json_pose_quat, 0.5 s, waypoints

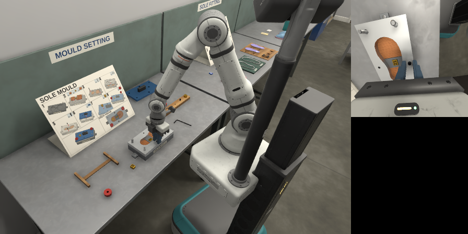R 321 263 61, 0 0 -100, -99 -12 0, 17. Base. Camera -323 750 885, 56 -52 -64, -64 -77 6
{"arm": {"position": [0.321, 0.263, 0.061], "rotation": [0.000, 0.749, -0.663, -0.001], "gripper": 0.017}, "base": [0.000, 0.000, 0.000]}

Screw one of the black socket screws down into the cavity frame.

{"arm": {"position": [0.321, 0.262, 0.060], "rotation": [0.001, 0.990, -0.138, -0.002]}}
